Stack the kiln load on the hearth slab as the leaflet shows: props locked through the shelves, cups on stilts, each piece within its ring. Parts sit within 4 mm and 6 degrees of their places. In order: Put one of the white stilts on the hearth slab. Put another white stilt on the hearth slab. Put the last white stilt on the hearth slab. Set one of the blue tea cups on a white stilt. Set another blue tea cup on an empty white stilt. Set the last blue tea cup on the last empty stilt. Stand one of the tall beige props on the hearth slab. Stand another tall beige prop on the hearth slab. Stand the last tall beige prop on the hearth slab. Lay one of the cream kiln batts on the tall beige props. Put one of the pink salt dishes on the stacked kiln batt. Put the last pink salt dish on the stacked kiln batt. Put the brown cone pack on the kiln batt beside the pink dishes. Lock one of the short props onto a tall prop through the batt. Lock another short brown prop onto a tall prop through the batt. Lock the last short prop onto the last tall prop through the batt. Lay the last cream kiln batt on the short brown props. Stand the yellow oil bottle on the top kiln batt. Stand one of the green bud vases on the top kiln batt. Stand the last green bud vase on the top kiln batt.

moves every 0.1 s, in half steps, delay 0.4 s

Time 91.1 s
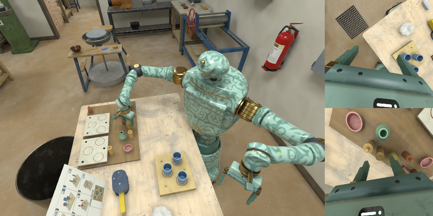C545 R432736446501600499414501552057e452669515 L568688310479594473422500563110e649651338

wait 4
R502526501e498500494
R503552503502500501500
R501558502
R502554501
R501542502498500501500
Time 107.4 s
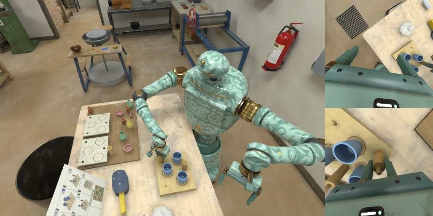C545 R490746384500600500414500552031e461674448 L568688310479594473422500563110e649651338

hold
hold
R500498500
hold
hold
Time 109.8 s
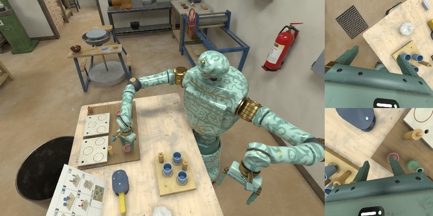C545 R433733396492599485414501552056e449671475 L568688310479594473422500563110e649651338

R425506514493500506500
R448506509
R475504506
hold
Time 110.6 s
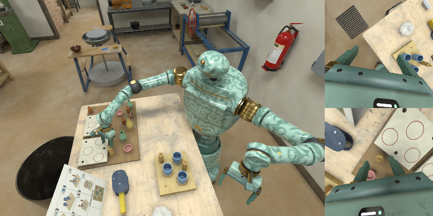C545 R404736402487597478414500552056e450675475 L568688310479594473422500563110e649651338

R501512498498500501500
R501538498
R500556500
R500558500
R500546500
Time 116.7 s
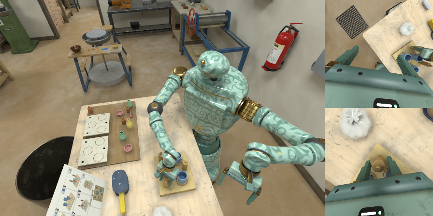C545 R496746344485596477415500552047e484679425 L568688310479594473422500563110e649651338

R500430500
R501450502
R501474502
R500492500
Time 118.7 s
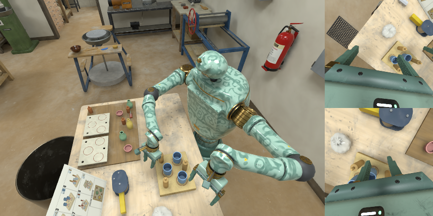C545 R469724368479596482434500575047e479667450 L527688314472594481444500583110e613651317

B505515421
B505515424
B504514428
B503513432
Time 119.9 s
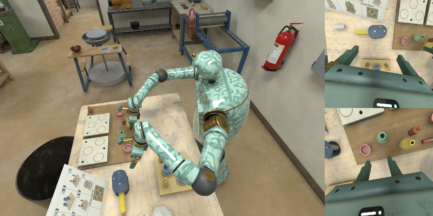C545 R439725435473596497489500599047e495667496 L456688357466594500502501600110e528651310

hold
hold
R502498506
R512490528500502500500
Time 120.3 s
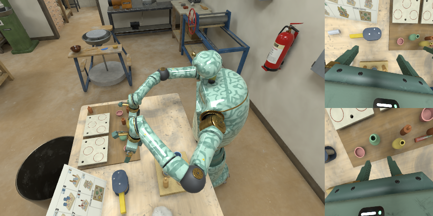C545 R439724439473596498493500600047e497667498 L453688361466594502506501600110e523651312

R522480554501504502509
R530474579501506502500
R536470593500508500514
R540468599500508500500
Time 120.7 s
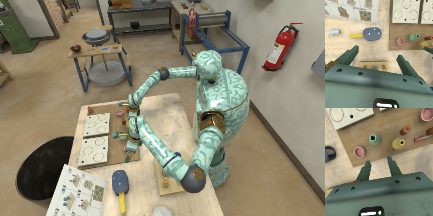C545 R439724440473596498493500600047e497667499 L453688361466594502506500600110e523651311

R541466601500508500514
R539466601500508500500
R539468601500508500513
R540468599502508499500
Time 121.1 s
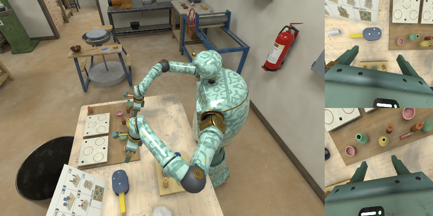C545 R447718460470596500499500600070e501661523 L453688361466594502506500600110e523651311

R541466601502508499513
R540466599500508500500
R538466599500508500500
R539468601502508499500
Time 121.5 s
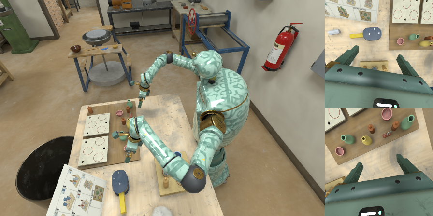C545 R454711480469595501504500600097e508658538 L453688361466594502506500600110e523651311

R539466601502510501500
R540466599501510502500
R540466599500508500500
R538468599502508499500
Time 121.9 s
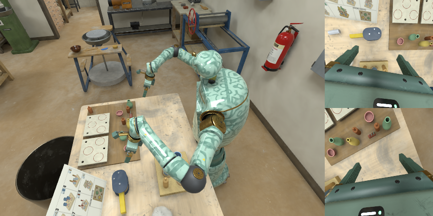C545 R464703504468595503510500599110e526654559 L453688361466594502506500600110e523651311

R538468599501508502500
R538466599501508502500
R538466597500508500500
R529474577500506500500
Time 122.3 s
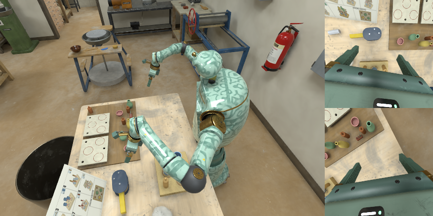C545 R471697523468594505516500599110e539654568 L453688361466594502506500600110e523651311

R522482554502504499500
R513490529502504499500
hold
hold
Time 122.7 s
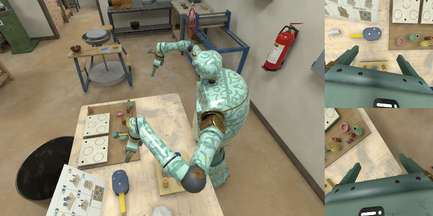C545 R480690545467594507522501598110e559657576 L453688361466594502506500600110e523651311

hold
hold
L498500499498502501500
L491502497495508504500
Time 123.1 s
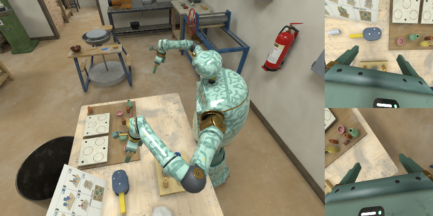C545 R481689549467594508523500597110e561657576 L453688361466594502506500600110e523651311

L484504494492514507500
L477506492486518508500
L470508490482522510500
L464508490478528511500
L459510487472534512500
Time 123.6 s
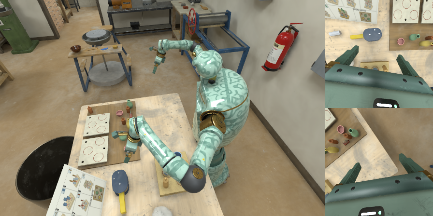C545 R481689549467594508524500597110e561657576 L451689360464593501510503599110e522651312

L454512487467538514500
L450512486461544516500
L446512487457548515500
L442514488452552514500
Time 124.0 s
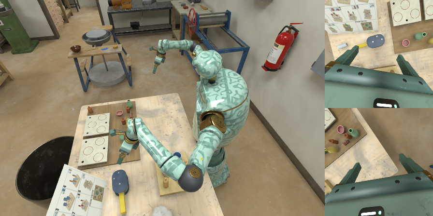C545 R481689549467594508524500597110e561657576 L444691358458590494528519594110e519652313

L441514491445554512500
L439514493439558512500
L438514496433560512500e477526513
L441514499428562511500e477532513
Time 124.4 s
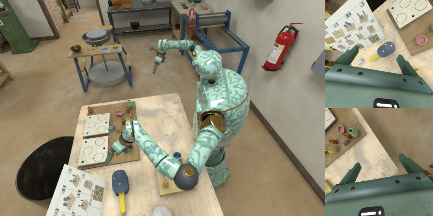C545 R481689549467594508524500597110e561657576 L432694355445582485554548569110e515654315

L443516507423562508500e481526512
L447516512419562508500e479526515
L451518519414562507500e481532514
R500500500 L455522524412562506500e483536513
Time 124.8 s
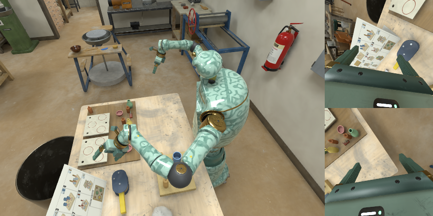C545 R481689549467594508524500597110e561657576 L419697354431569477568572511110e510659318

L461524530408560507500e485536513
L469526534408556507500e487538512
L474528539408554507500e488538514
L480530544406552507500e491540513
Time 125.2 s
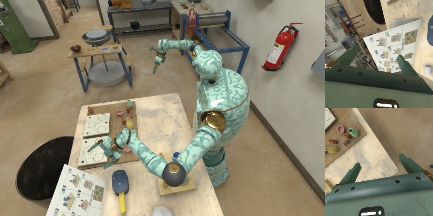C545 R481689549467594508524500597110e561657576 L407702357417551476553557437110e505665322

L487534548409550509500e490540516
L493538548411546510500e493538512
L498538549416542511500e494538514
L504540547419538510500e498538513
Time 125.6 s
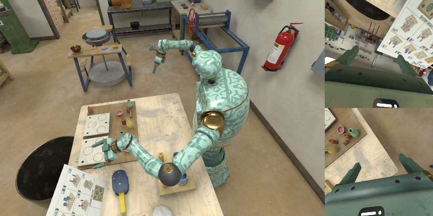C545 R481689549467594508524500597110e561657576 L400708365407534485516498401110e502673325

L507538546426536510500e499534511
L511538543431532512500e501532510
L512538540439528512500e501530510
L513534536445526510500e502526508
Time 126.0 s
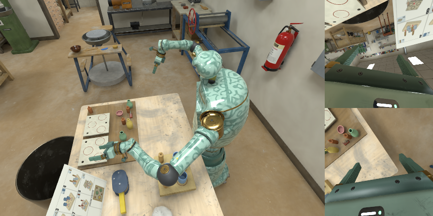C545 R481689549467594508524500597110e561657576 L399716375402522499487437424110e501681328

L513530529453522510500e504522505
L514524525461518510500e504518505
L513520521469514507500e503514503
L509516516478510504500e501512504
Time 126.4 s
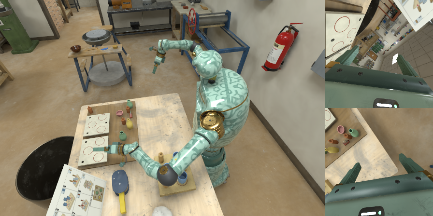C545 R481689549467594508524500597110e561657576 L401725385402517512480407469110e501688330

L505510509487508504500
L503504503492504502500
hold
hold
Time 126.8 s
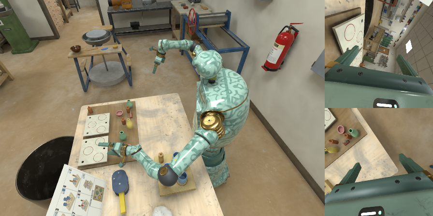C545 R481689549467594508523500597110e561657576 L403730389403516519483401496110e501691331

hold
L500526500502500499500
L500554500
L500558500
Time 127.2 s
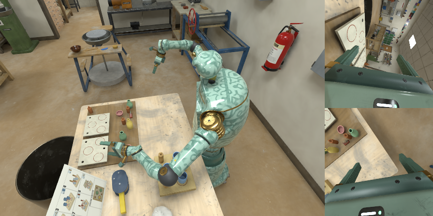C545 R481689549467594508524500597110e561657576 L404731391404516521485401504110e501691332

L500548500
L502528501
hold
hold
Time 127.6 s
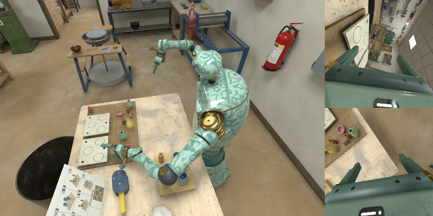C545 R481689549467594508524500597110e561657576 L404740391404516522485401503110e501696334

hold
L494518493
L486538489498498501500
L483540491
L484532494
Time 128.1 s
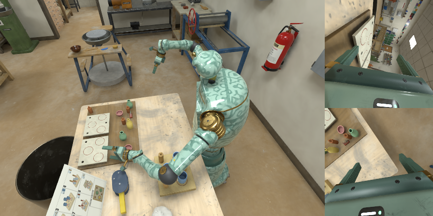C545 R481689549467594508524500597110e561657576 L404744391404516522485401503110e501698336

L481520499
L476508505
L473502506
L471502507
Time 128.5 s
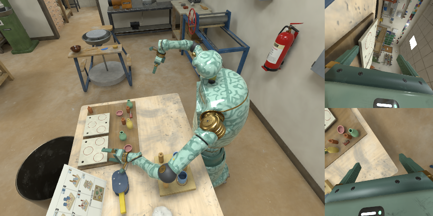C545 R481689549467594508524500597110e561657576 L401751389403516521485401504110e500703341

L471502507499500504500
L470500505500500508500
L472500504503500511500
L476502505504500513500
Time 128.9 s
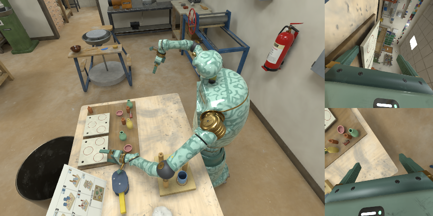C545 R482689549467594508524500597110e561657576 L396753390403516521485401504109e498703345

L487502504
hold
hold
hold
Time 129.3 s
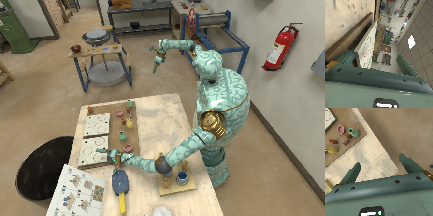C545 R482689549467594508523500597110e561657576 L390752391403510521491400503108e495706354

L497504503501500502474
L495504504501500502460
L490498503501500504460
L492492502501500502460
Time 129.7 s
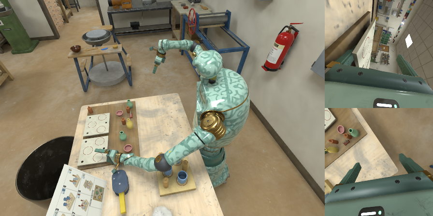C545 R482689549467594508523500597110e561657576 L388752391403508521492400503108e495706355

L496494501502500501469
L496496499
L498498501500500500500
hold
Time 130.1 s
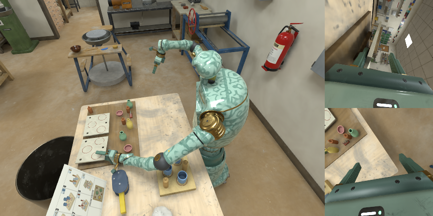C545 R481689549467594508524500597110e561657576 L387753392403508521493400503030e494707357

hold
L500496500501500502471
hold
hold
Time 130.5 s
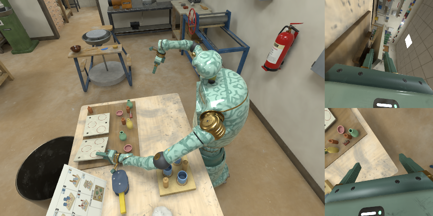C545 R481689549467594508524500597110e561657576 L386753392403508521493400503029e494707358

hold
L504492501
hold
hold
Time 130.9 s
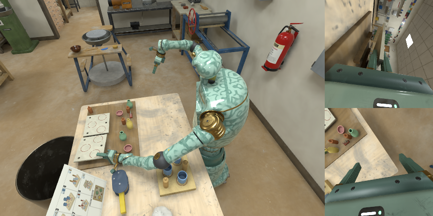C545 R481689549467594508524500597110e561657576 L386754392403509521492400504010e494707359

hold
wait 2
L504488501
hold
hold
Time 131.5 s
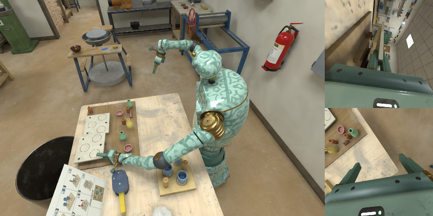C545 R481689549467594508524500597110e561657576 L386754392403509521491400504009e494707358

hold
L502490501
L504476501504500507500
L504458501505500509500
L504442499508500514500
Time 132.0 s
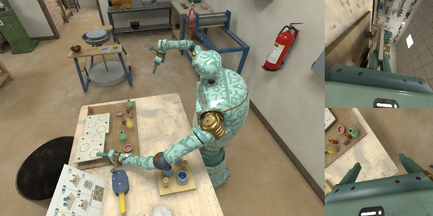C545 R481689549467594508524500597110e561657576 L386753392403509521491400504009e494706357

L504434499510500520500
L504428499
L504422501504500507500
L506404498
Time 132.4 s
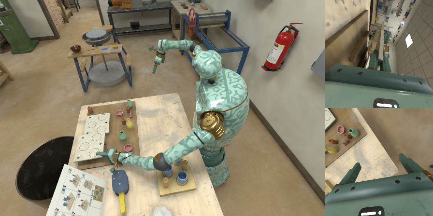C545 R481689549467594508523500597110e561657576 L386749392403508521493400503009e494705355

L506386498e499450456
L506378498e498444459
L506378500e500444465
L504380501
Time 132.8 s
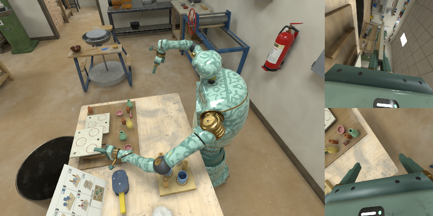C545 R481689549467594508523500597110e561657576 L386733392402501521499400500009e495698345

L504384499
L504404501
L504430501
L502460501
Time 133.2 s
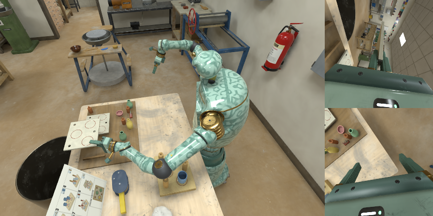C545 R481689549467594508524500597110e561657576 L387709391402501521499400500009e495684337

hold
hold
hold
hold
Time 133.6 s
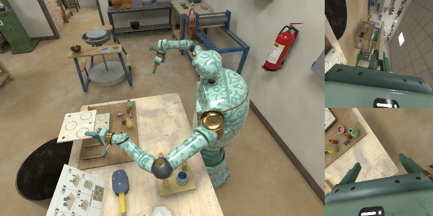C545 R481689549467594508524500597110e561657576 L387693391402501521499400500009e495678334

hold
B499499502
B498497509
B496495518
B493491528
B491488538
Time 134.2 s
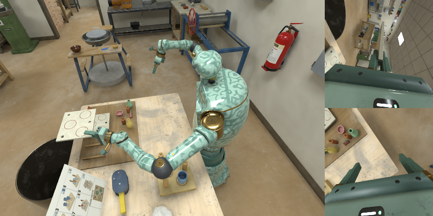C545 R481689549467594508523500597110e561657576 L387692391402500521500400500009e495677334

L504492501504500507500 B490485547
B488483554
B486481562
L504490501 B485478568
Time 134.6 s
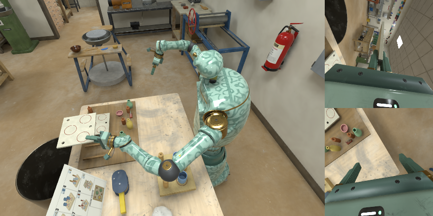C545 R475689543466594505515500599110e553657577 L395692378401500513500400500009e507677330

L504490501504500507500 B485476573
B484475577
B483475579
B483475580
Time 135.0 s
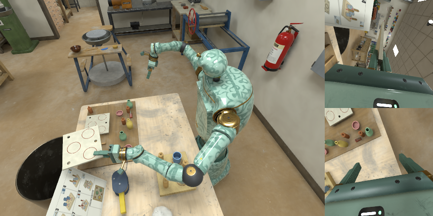C545 R465689528466594499497500600110e534657576 L416692351400499494501400500009e535678325

B483475579
B483475577
B484476575
B485477571
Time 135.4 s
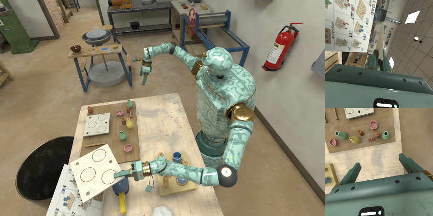C545 R455689507467594491473500596110e511657570 L450692323404498470502400499009e572678326

B486479565
B487481560
B488484551
B490486543
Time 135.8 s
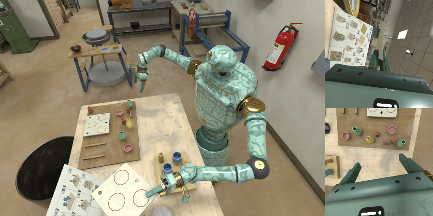C545 R450689487470594484454500589110e495657562 L483692306412498452502400500009e598678333

B492489535
B494492526
B497495515
hold
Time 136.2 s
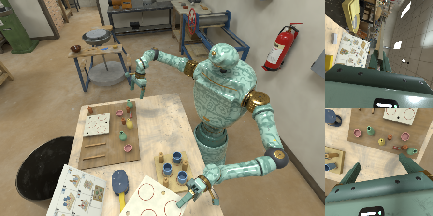C545 R450689469473594479438500579110e478657549 L516692297423498436502400500009e627678347

hold
hold
hold
hold
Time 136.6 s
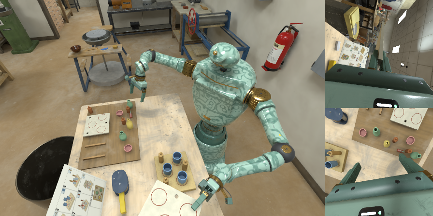C545 R451689464474594478434500575110e475657545 L525692296426498432502400500009e634678351

hold
R524492489498492501500 L502508520497510505500
R548484473498484501500 L502520541497520505500
R568476461499480502500 L503530558499526504500
R580472453498476501500 L503532566499530504500
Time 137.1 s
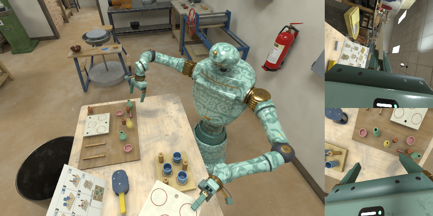C545 R451689464474594478434500575110e475657545 L525692296426498432502400500009e634678351

R586472451496472501500 L501540573499534502500
R584472452496472501500 L500538571497532503500
R582472452496474501500 L502536570499532504500
R580472453496474501500 L504534568499530504500
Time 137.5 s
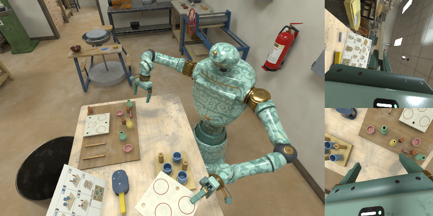C545 R464684455477593473424500565110e473654539 L525699307414498449502400500009e640682352

R580472455498474501500 L505536565499528504500
R580474455498474501500 L503536566499530504500
R582474452496472501500 L502538568501532504500
R584472452496472501500 L503538572501534504500
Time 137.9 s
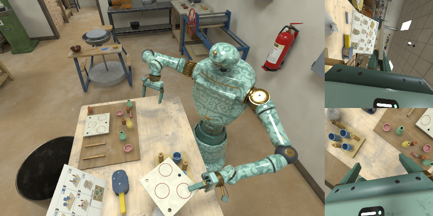C545 R480679446481592467414500550110e471650532 L525707321404499471501400501009e645688354

R584472452496472499500 L505538572501534504500
R584472452496474499500 L507540571501532502500
R570476460496478501500 L504538561501526502500
R552482472496482501500 L502532543501518504500
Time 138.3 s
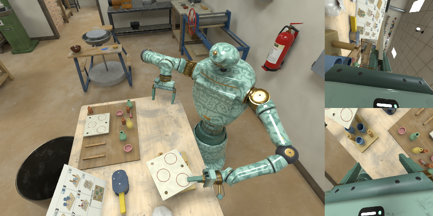C545 R500673433488592462404500529110e471641515 L526717338400499499501400501009e645687354

R529490485 L502520527504510505500
hold
L499496504
R501498502
